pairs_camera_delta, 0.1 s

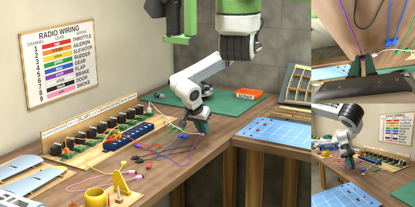R 192 103 1921, 31 66 68, -84 -14 52, 17. Base. Camera 756, -3 -95 -31

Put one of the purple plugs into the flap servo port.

position x=+18 y=+21 z=+5 rotation rx=+1.8 ry=+5.0 rz=+0.3 grip=-17 | base forward=+0 left=+0 turn_left=+0.0
